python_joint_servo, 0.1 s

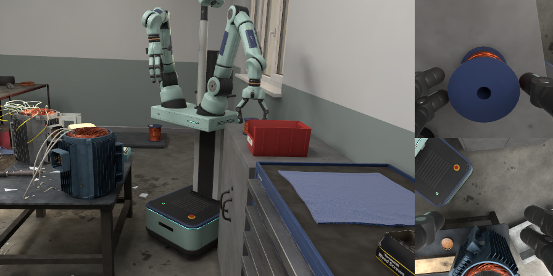R joints -60 34 -23 82 -23 93 -25, 450 129 1164, -8 11 -99, 81 58 0, 95, tips 0 -60 177, 15 58 178, -15 58 178. L joints 82 -10 18 132 -21 47 51, 196 548 973, 0 -1 -100, 53 -85 0, 88, tips 0 54 177, 15 -56 178, -15 -55 178. Torso joints 499. Camera 1641 1476 1326, -74 -62 -26, -65 76 4
right.servo_j([-1.045, 0.599, -0.393, 1.438, -0.396, 1.623, -0.433])
right.gripper.move(0.095)
right.move_thumb(0.000, -0.060, 0.177)
right.move_index(0.015, 0.058, 0.178)
right.move_middle(-0.015, 0.058, 0.178)
left.servo_j([1.429, -0.182, 0.308, 2.304, -0.362, 0.822, 0.897])
left.gripper.move(0.088)
left.move_thumb(0.000, 0.054, 0.177)
left.move_index(0.015, -0.056, 0.178)
left.move_middle(-0.015, -0.055, 0.178)
torso.move(0.499)

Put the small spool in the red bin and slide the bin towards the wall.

left.servo_j([1.431, -0.163, 0.311, 2.319, -0.365, 0.777, 0.924])
left.gripper.move(0.076)
left.move_thumb(0.000, 0.052, 0.177)
left.move_index(0.015, -0.045, 0.178)
left.move_middle(-0.015, -0.044, 0.178)
